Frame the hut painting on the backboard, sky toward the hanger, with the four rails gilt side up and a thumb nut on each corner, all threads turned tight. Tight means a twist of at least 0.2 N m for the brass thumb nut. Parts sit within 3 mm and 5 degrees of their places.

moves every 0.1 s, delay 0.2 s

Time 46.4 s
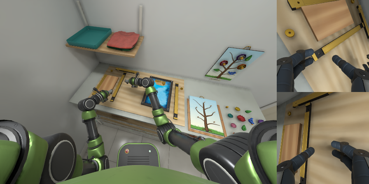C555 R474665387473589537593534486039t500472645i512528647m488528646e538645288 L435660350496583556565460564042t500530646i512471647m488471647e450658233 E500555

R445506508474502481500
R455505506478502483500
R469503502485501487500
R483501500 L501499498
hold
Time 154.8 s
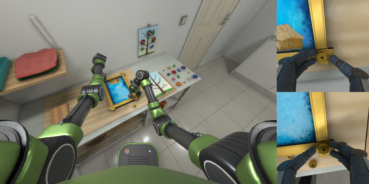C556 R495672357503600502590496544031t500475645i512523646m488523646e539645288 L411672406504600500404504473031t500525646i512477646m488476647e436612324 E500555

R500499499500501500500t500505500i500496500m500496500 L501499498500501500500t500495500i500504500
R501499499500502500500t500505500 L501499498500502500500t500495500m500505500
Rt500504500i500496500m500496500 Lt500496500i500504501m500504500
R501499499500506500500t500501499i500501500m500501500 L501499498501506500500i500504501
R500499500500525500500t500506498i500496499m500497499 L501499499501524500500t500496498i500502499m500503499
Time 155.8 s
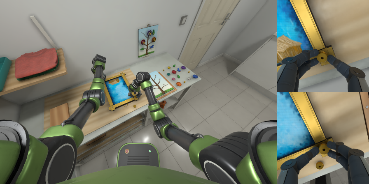C556 R495672357505600499600495496016t500484644i512517646m488517645e541648282 L411672406505600498402505521018t500518645i512482646m488484646e437623316 E500555

R500498500502558501500t500503499i500497499m500498499 L500498500502558501500t500498500i500501500m500502500
R500498500502531501500t500499500i500501500m500501500 L499497500502531501500t500501500i500499500m500499500
R500498499501491501500t500498500i500502500m500502500 L500497499501492500500t500503500i500498500m500498500
R500497498500458500500t500497500i500503500m500503500 L499496498501458500500t500504500i500497500m500497500
R500497498500434500500t500497500i500503500m500503500 L500497498500434500500t500505500i500496500m500496500
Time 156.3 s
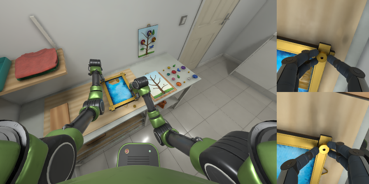C555 R495672358503600497568496427019t500482644i512519646m488519646e540651276 L411672406502600496446504584020t500519645i512481646m488482647e435630310 E500555

R501498498500423500500t500501501i500496500m500498501 L501498498500423501500t500497501i500503501m500503500
R501500498500419501500i500496500 L501499499500419501500t500494499i500504500m500506499
R501500498500422502500 L500499499500422502500t500498500i500503500m500504500
R500500498500443502500t500503499i500498499m500498499 L500499498500443502500t500496499i500503499m500504499
R500499499500472502500t500510496i500493497m500493497 L500498497500472502500t500492497i500506498m500505498
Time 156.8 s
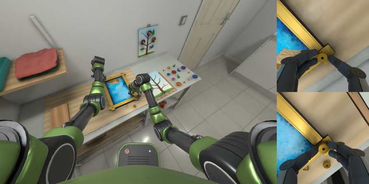C556 R495672357506600500600494504021t500481645i512518646m488519647e540647285 L411672406505600499401505514020t500519645i512482647m488483647e437619320 E500555

R500499499500510501500t500515493i500488495m500489495 L500498498500511501500i500505498
R500499500500542500500t500512495i500489497m500491497 L500498499500542500500t500495498
R500499500500564500500t500512496i500489497m500490497 L500498500500564500500
R500499501500575500500t500512496 L500498499501575500500t500495499i500505499m500505499
R500499501501579501500 L500498500501579501500t500493498i500506498
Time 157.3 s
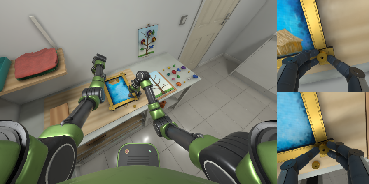C556 R495672357505600500599495516016t500484644i512517646m488517646e540647284 L411672406505600499400505502018t500518645i512482646m488484646e437620318 E500555

R500499501501577501500t500509497i500492498m500493498 L500498500502577501500t500494499i500505499
R499499500502558501500t500503499i500498499m500498499 L499498500502558501500t500498499i500501499m500501499
R499498500502532501500t500499500i500501500m500501500 L499498500502532501500t500501500i500499500m500499500
R499498499501492501500t500498500i500502500m500502500 L499497499502492501500t500502500i500497500m500498500
R500497498501458500500t500497500i500503500m500503500 L499496499501458500500t500503500i500497500m500497500
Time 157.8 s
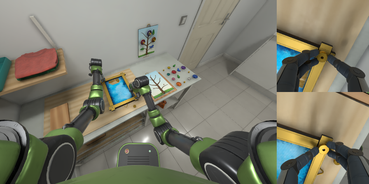C555 R495672358503600496569495428018t500482644i512518646m488518646e540651276 L411672406502600496445504584019t500519645i512481646m488483647e435630310 E500555

R501497498500435500500t500496500i500503500m500504500 L500496498500434500500t500504500i500496500m500496500
R501498498500423500500m500503500 L501497499500423500500i500497500
R501499498500419501500t500497500i500502500m500502500 L501499499500419501500m500497500
R501500499500422502500i500502500m500502500 L500500498500422502500t500502500i500499500m500497500
R500500499500442502500t500498501i500502500 L500499498500442503500i500499500
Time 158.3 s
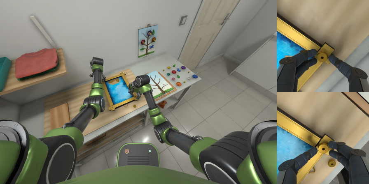C555 R495671357506600499598494483026t500478645i512521646m488522646e540648283 L411672406505600498406506535027t500523645i512477646m488479647e437622317 E500555

R500500499500466502500t500498501 L499498497
L500498497500485502500t500501500
hold
hold
hold
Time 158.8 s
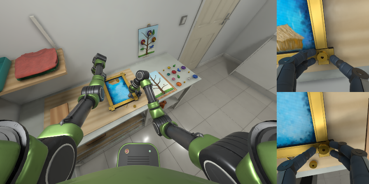C556 R495672357503600502590496543031t500475645i512523647m488524646e539645288 L411672405503600500403503474031t500525645i512476647m488476647e437613323 E500555

hold
hold
hold
Rt500505500i500495500m500496500 L500498498500501500500t500496500i500505500m500506500
R500499499500501500500 L500498498500502500500
R500499499500502500500t500505500i500495500m500496500 Lt500496500i500505500
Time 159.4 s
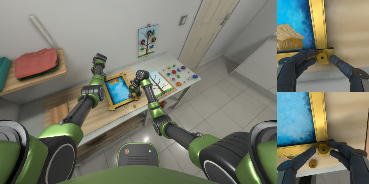C556 R495672357503600502590496543029t500476646i512523647m488523646e539645288 L411672406503600500404503474030t500524645i512477647m488477647e437612324 E500555

R500499499500506500500t500504500i500496500m500496500 L501499499500506500500t500496500i500504500m500503500
R501499499500524500500t500503499i500498500m500499500 L501499500500524499500t500497499i500502499m500503499
R501500500500546500500t500508497i500494498m500495498 L501499500500546499500t500493497i500506498m500507497
R501500500500565500500t500513495i500490497m500491497 L500499499501565499500t500492497i500506498m500507497
R500499500501575500500 L500498499501575500500t500494498
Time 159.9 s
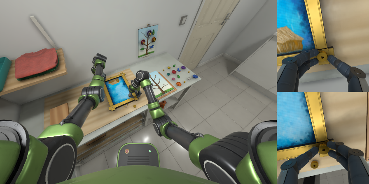C556 R495672357504600501597496524019t500482645i512517646m488518646e540646286 L411672406504600499400504493018t500519645i512482646m488484646e437616321 E500555

R500498501501579500500i500491497m500492498 L500498499501580501500t500492497i500507497m500506498
R500498501501577501500t500508497i500494498m500495499 L500498500501577501500t500493498i500506498m500505499
R500498500502558501500t500503499i500498499m500498499 L499498500502558501500t500498499i500502499m500502499
R500498500502531501500t500499500i500501500m500501500 L499498500502531501500t500501500i500499500m500499500
R500498499501492501500t500498500i500502500m500502500 L499497499502492501500t500503500i500498500m500498500
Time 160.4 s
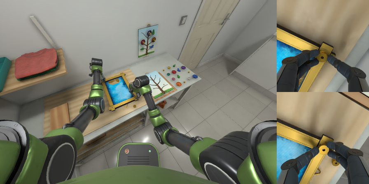C556 R495672358503600496574495433017t500483645i512517646m488518646e540651277 L411672406503600495439505579017t500518644i512482646m488484646e435630310 E500555

R500497499500458500500t500497500i500503500m500503500 L499496498501458500500t500504500i500497500m500497500
R500497498500435500500t500496500i500504500m500504500 L500497498500434500500i500497500m500497500
R501498498500423500500t500502501i500497500m500497501 L501498498500423500500t500498501i500503500m500499500
R501499498500419501500t500507498i500494498m500495499 L501499499500419501500t500498501
R501500498500422502500t500515494i500487496m500488496 L500499498500422502500t500497501m500499500
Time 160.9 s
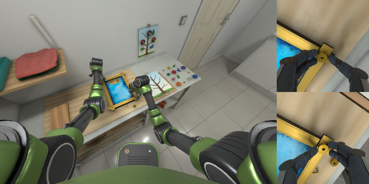C555 R495672357505600498596494472024t500479645i512520647m488521646e541649281 L411672406505600498411505545025t500522644i512479646m488480646e436626314 E500555

R500500498500443502500t500501500i500499500m500499500 L500499498500443502500t500499500i500499500m500501500
R501500499500472502500t500508498i500496499m500495499 L500498498500472502500t500492497i500505498m500507498
R501500500500510501500t500514495i500490497m500489497 L500498499500510501500t500485493i500511496m500513496
R501501500500542500500t500516493i500488495m500487495 L500498500500542500500t500488495i500510497m500509497
R501501501500564500500t500514494i500490496m500488496 L501498500500564500500
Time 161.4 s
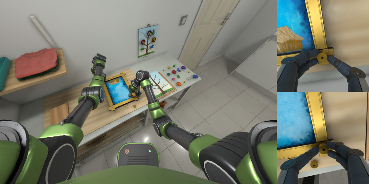C556 R495672357504600502593496536016t500483645i512516646m488517646e539646287 L411672406504600500402504482017t500517644i512483646m488484645e437615322 E500555

R501501501500575500500t500512496i500492498m500490497 L501498500500575500500t500490497m500507498
R501501501500580501500t500511496m500491497 L501498500501579501500i500510497
R501501501501578501500t500508497i500494498m500493498 L500498500502577501500t500492497i500507498m500506498
R500500501502559501500t500503499i500498499m500498499 L500498500502558501500t500497499i500502500m500502500
R500500500502533501500t500499500i500500499m500501500 L499497500502532501500t500500499i500499500m500499500
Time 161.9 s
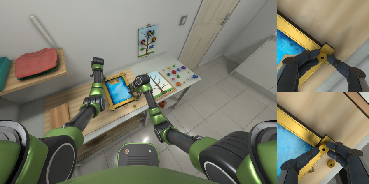C556 R495672358504600496585495448016t500483644i512516646m488517646e541650278 L411672406504600496426506567017t500518644i512484646m488484645e436628312 E500555

R500499499501493501500t500498500i500502500m500502500 L499497499501492501500t500502500i500498500m500498500
R500498498500459500500t500497500i500503500m500503500 L499496499501458500500t500503500i500497500m500497500
R500498498500435500500t500497500i500504500m500503500 L500497498501434500500t500503500m500497499
R501498498501424501500m500503500 L501497499501423501500i500498500
R501499499500419502500 L501499498500419501500i500498500m500498500
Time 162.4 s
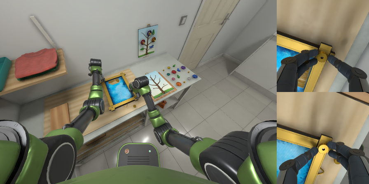C555 R495672358505600497588494453023t500480645i512519646m488520646e541650279 L411672406504600497422505562023t500521644i512480646m488480646e436628312 E500555

R501500499500422502500t500498500i500502500m500502500 L500499498500422502500t500502501i500497500m500498501
R500500499500442502500t500497501i500502501 L500499498500442502500t500503501m500497501
R500500499500466502500i500502501 L499498498500466502500
R500499499500485501500i500502501 Li500499500
Rt500499500m500501500
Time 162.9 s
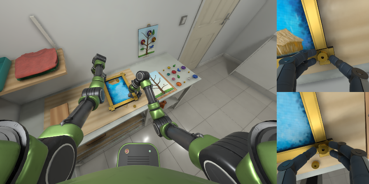C556 R495672357504600501592496539029t500476645i512522646m488523646e539645287 L411672406504600501403504478029t500524645i512477646m488477646e437614323 E500555

L501499498
hold
hold
hold
hold
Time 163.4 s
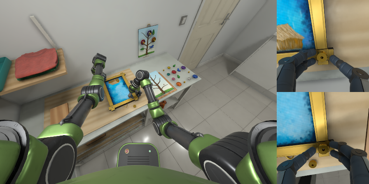C556 R495672357504600502590496543031t500475645i512523647m488524646e539645288 L411672406504600501404504474030t500524645i512476646m488477646e436613323 E500555

R500499498500501500500t500505500i500495500m500496500 L501498498t500496500i500505500m500504500
L501498498500501500500
R500500498500502500500i500495500m500496500 L501498498500502500500t500496500
R501500499500506500500t500504500i500496500m500496500 L501499498500506500500t500496500i500504500m500504500
R501500499500525500500t500501500i500499500m500501500 L501499499500525500500t500499500i500501500m500501500
R501500500500546500500t500504499i500496499m500498500 L501499499500546500500t500492497i500507498m500506498
R500499500500565500500t500508497i500494498m500495499 L501499499500565500500t500487495i500511496m500509497
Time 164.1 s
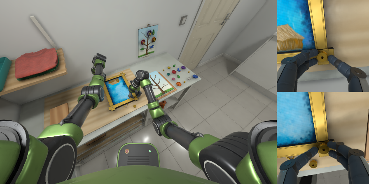C556 R495672357504600501592496540020t500481645i512518647m488519646e539645287 L411672406504600501403504477021t500519645i512482647m488481646e437614322 E500555

R500499501501575500500t500505498i500497498m500497499 L500499500501575500500t500492497i500507498m500505499
R500499501501579500500t500505498i500497499 L500498500501579501500t500491497i500507498m500505499
R500498501502577501500t500504499 L500498500502577501500t500493498i500505498m500504499
R500498500502558501500t500501500i500499500m500499500 L500498500502558501500t500498499i500502499m500502499
R500498500502531501500t500499500i500501500m500501500 L500498500502531501500t500501500i500499500m500499500
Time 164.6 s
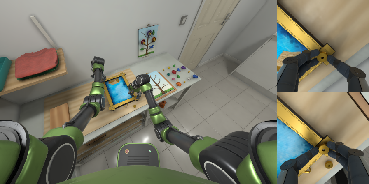C556 R495672357505600497590494456018t500482645i512517646m488518646e541650278 L411672406504600496420505560017t500518644i512483646m488484646e436628311 E500555

R500497499501492501500t500498500i500502500m500502500 L500497499501492501500t500502500i500498500m500498500
R500497498500458500500t500497500i500503500m500503500 L500496498500458500500t500503500i500497500m500497500
R500497498500434500500t500496500i500504500m500504500 L500497498500434500500t500503500i500497500m500497500
R501498498500423500500t500502501i500497500m500497501 L501498498500423500500t500498501i500502500m500502501
R501499498500419501500t500503500i500497500m500498500 L501499499500419501500t500497500m500502500
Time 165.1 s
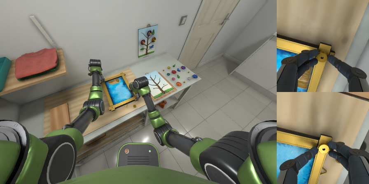C555 R495672358504600497583495444024t500479645i512520647m488521646e541650279 L411672406503600497428505570023t500521644i512481646m488481646e436628312 E500555

R501500498500422502500t500511497i500491498m500492498 L500499498500422502500t500488496i500510497m500509497
R500500499500443502500t500502500i500499500m500499500 L500499498500443503500t500481491i500515494m500514494
R500500499500472502500t500507497i500494498m500495498 L500498498500472502500
R501500499500510501500t500511496i500491497m500492498 L500498499500510501500t500484493i500514495m500512496
R501500500500542500500t500507498i500494498m500495499 L500498499500542500500t500485494
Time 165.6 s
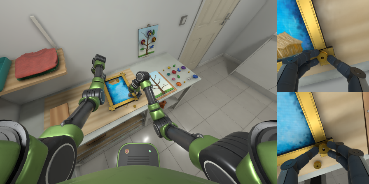C556 R495672357504600501593495536019t500482645i512518647m488518646e539645287 L411672405504600500402504482016t500517643i512484645m488484645e437614322 E500555

R501500500500564500500t500505498m500495499 L500498500500564500500
R500499501500575500500t500507497 L501498500501575500500
R500499501501580501500t500508497i500494498m500494498 L501498500501579501500
R500499501501578501500t500506498i500496499m500496499 L500498500502577501500t500489496i500510497m500509497
R500499500502559501500t500502500i500498500m500498500 L500498500502558501500t500496499i500503499m500503499
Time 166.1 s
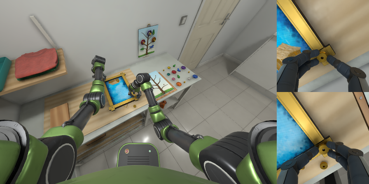C556 R495672357505600498597494477017t500483644i512517646m488517646e541649280 L411672406505600497409506541016t500517644i512484645m488485645e436626313 E500555

R499499500502532501500t500499500i500501500m500501500 L499498500502531501500t500501500i500499500m500499500
R499498499502493501500t500498500i500502500m500502500 L499497499501492501500t500502500i500498500m500498500
R499498498501459501500t500496500i500503500m500503500 L499497498500458500500t500503500i500497500m500497500
R500497498500435500500t500496500i500504500m500504500 L500497498500434500500
R501498498500423501500i500503499 L501498498500423501500t500501500
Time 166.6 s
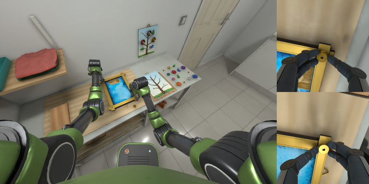C555 R495672358503600497573495432021t500481645i512519647m488519646e541651277 L411672406502600496440504580020t500519644i512482646m488482646e435630311 E500555

R501499499500419501500t500498500 L501498499500419502500
R501500499500422502500t500498500i500502500m500502500 L500499498500422502500t500501500i500498500m500498500
R500500499500442502500 L500499498500442502500t500503501i500497500m500497501
R500499499500466502500 L499498497500466502500m500497501
R500499499500485501500 L500498497m500497501
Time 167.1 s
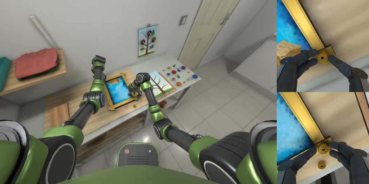C556 R495672357505600501597495524029t500476645i512523646m488523646e539646286 L411672406505600500400505494025t500521644i512479646m488480645e436616322 E500555

Rt500499500 L501498498500495501500
Lt500501500i500499500
hold
R501500499
hold
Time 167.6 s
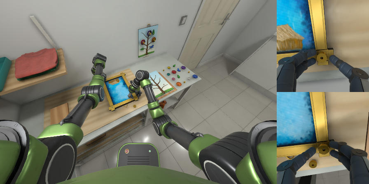C556 R495672357503600502590496544031t500475645i512523646m488524646e539645288 L411672405503600500404503474030t500524645i512477646m488477647e437612324 E500555

hold
R501499498500501500500t500504500i500496500m500495500 L500498498t500496500i500504500m500505500
L500499498500501500500
R501499498500502500500i500495500 L500499498500502500500m500505500
R501499499500506500500t500504500i500496500m500496500 L500499499500506500500t500496501i500504501m500504500
R501500500500525500500i500497500 L501499499501525500500t500499501i500501501m500501500
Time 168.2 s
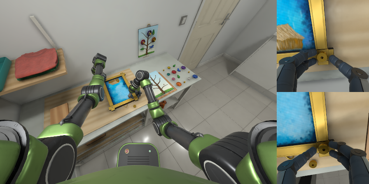C556 R495672357504600501590496543025t500478645i512520646m488520646e539645288 L411672405503600500403503474024t500521645i512479646m488481647e437613324 E500555

R501500500500546500500t500501500i500499500m500499500 L501499500501546500500t500496498i500503499m500504498
R500500500500565500500t500505498i500495498m500495498 L501499499500565500500t500493497i500505498m500506498
R500499500501575500500t500511496i500491497m500491497 L500498499500575500500t500494497
R500498501501579500500t500512495i500490496m500490496 L500498499501579500500t500491497i500506498m500507498
R500498501502577501500t500509497i500493498m500493498 L500498500501577501500t500492497m500506498
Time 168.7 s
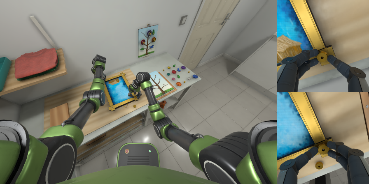C556 R495672357505600499600495496018t500481644i512517646m488517646e541649281 L411672406504600498402505521018t500518645i512482646m488484646e437624316 E500555

R500498501502558501500t500502499i500498499m500498499 L499497500502558501500t500498499i500501499m500502499
R499498500502531501500t500498500i500501500m500502500 L499497500502531501500t500501500i500499500m500499500
R500497499501491501500t500497500i500503500m500503500 L499496499501492500500t500503500i500497500m500498500
R500496498500458500500t500496500i500504500m500504500 L500496499501458500500t500504500i500497500m500496500
R500497498500434500500 L500497498500435500500t500504500i500497500
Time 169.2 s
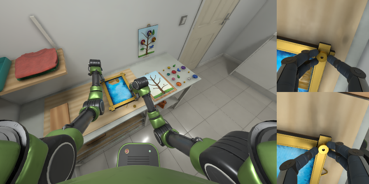C555 R495672358503600497570496428021t500480644i512518646m488518646e541651276 L411672406502600496444504583021t500519644i512480646m488482646e435631309 E500555

R501498498500423501500t500502501i500497500m500497500 L501498498500423501500t500498501i500503500m500499500
R501500498500419501500t500502501 L501499499500419501500t500498501m500499500
R501500498500422502500t500503501 L500499498500422502500t500497501
R500500498500443502500t500499500i500501500m500501500 L500499498500443502500t500499500i500501500m500501500
R500500499499472502500t500506498i500496499m500497499 L500499498500472502500t500492497i500504499m500506499
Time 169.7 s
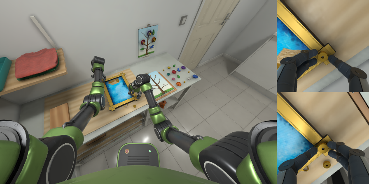C556 R495672357505600500600495504021t500479645i512518646m488517646e540647284 L411672406505600499401506514023t500521645i512481646m488480646e437619319 E500555

R500500499500510501500t500513495i500490497m500491497 L500499498500510501500t500485493i500510496m500512496
R500499500500542500500t500516493i500487495m500488495 L501498499500542500500t500483492i500513495m500513495
R500499500500564500500t500513495m500489496 L501498500500564500500t500486494m500508497
R500499501500575500500t500513495i500488496m500489496 L501498500501576500500t500485495i500514495m500508498
R500499501501579501500 L501498500501581501500
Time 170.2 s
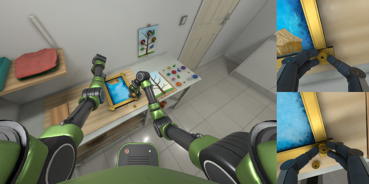C556 R495672357505600500599495516016t500483644i512517646m488516645e541648283 L411672405505600499400505501016t500517644i512482646m488486644e437620318 E500555

R500498501501577501500t500509497i500491498m500492498 L500497500502578501500t500489496i500511496m500506498
R500498501502558501500t500503499i500497499m500497499 L499497500502559502500t500496498i500504499m500502499
R500498500502531501500t500499500i500501500m500501500 L499497500502532501500t500501499i500499500m500499499
R500498499501491501500t500498500i500502500m500502500 L499497500502493501500t500502500i500498500m500498500
R500497498500458500500t500497500i500503500m500503500 L499496499501459501500t500503500i500497500m500497500
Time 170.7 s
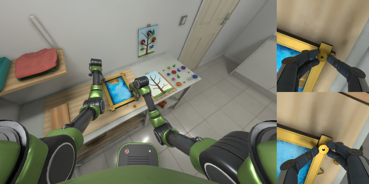C555 R495672358503600497568496427018t500482644i512517646m488517646e541651276 L411672406502600496445505583018t500518644i512481646m488485645e435630310 E500555

R500497498500434500500t500497500m500503500 L500496498501435501500t500503500
R501498498500423500500i500502500 L500497498500424501500
R501499498500419501500i500503500m500503500 L501498499501419501500m500498500
R501500498500422502500t500498501i500503500m500503500 L500499499501422502500t500502501i500499500m500497501
R500500498500442502500t500498501 L500499498500442502500t500502501i500498500m500496501
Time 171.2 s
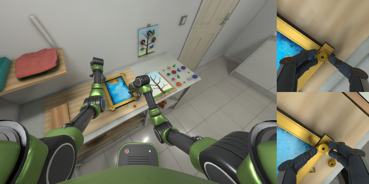C556 R495672357506600500600494493025t500478644i512521647m488521646e540648282 L411672406505600498403505524024t500522644i512478646m488482645e437623317 E500555

R500500499499465502500t500497501 L499499498500466502500t500502501m500496501
Ri500501500m500501500 Lt500502501
hold
R501499499500499500500
hold
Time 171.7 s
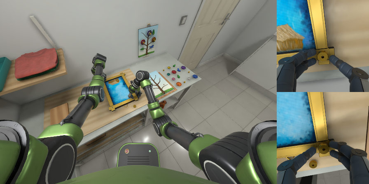C556 R495672357503600501590496544031t500475645i512523647m488523646e539645288 L411672405503600501404504474030t500524645i512476646m488477646e437613323 E500555

Rt500504500i500496500m500497500 Lt500496500i500504500m500503500
R500500499500501500500t500505500i500495500m500496500 L501498497t500495500m500504500
Ri500495500 L500498496500501500500t500495500i500504500
R501499499500502500500t500504500i500496500m500496500 L500498496500502500500t500496500i500504500m500504500
R501499499500506500500t500501500i500499500m500499501 L500499497500506500500t500497499i500502500m500501500
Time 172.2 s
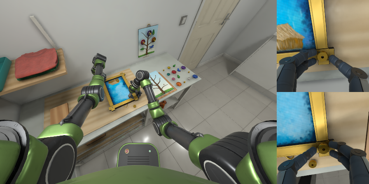C556 R495672357504600501590496543024t500479645i512520647m488521646e539645288 L411672405504600501404504474024t500521645i512479646m488480646e437613323 E500555

R501499500500525500500t500504499i500496499m500498500 L501499499500525500500t500491497i500506498m500506498
R500500500500546500500t500508496i500493497m500495498 L501500500500546500500t500487495i500510497m500509497
R500499500501565500500t500505498i500496499m500497499 L501499500500565500500
R500499500501575500500i500497499m500498499 L501499500501575500500m500508498
R500498501501579500500t500505499i500495499m500497499 L501498500501579500500
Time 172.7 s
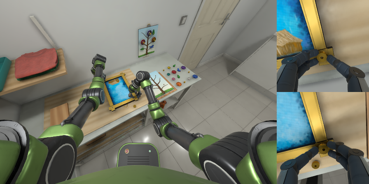C556 R495672357505600500599495516018t500483644i512517646m488518646e540647284 L411672405504600499400504502017t500517645i512483646m488483645e437621318 E500555

R500499501501577501500i500496499 L500498500501577501500t500492497i500506498m500505498
R500499501502558501500t500502500i500499500m500499500 L500498500502558501500t500497499i500502499m500502499
R500498500502531501500t500499500i500501500m500501500 L499498500502531501500t500501500i500499500m500499500
R500497499501492501500t500497500i500502500m500502500 L499498499501492501500t500502500i500498500m500498500
R500497498501458500500t500496500i500503500m500503500 L499497498500458500500t500503500i500497500m500497500
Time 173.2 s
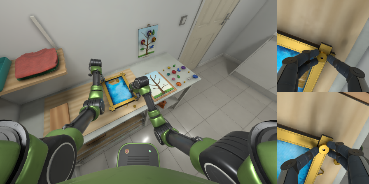C556 R495672358503600496571495430018t500483645i512518647m488518646e541651276 L411672406502600496443504582018t500517645i512482646m488483646e435631309 E500555

R500497498500434500500t500496500i500503500m500503500 L500497498500434500500t500504500i500496500m500497500
R501498498500423500500t500502501i500497500m500497501 L501497498500423501500t500498501i500503501m500499501
R501499498500419501500t500505499i500495499m500496499 L501498498500419501500t500495499i500505499m500504499
R501500499500422502500t500502500i500497500m500498500 L500499498500422502500t500487495i500511497m500510497
R500500499500443502500t500503499i500497499m500497499 L500499498500443502500t500499500i500501500m500501500
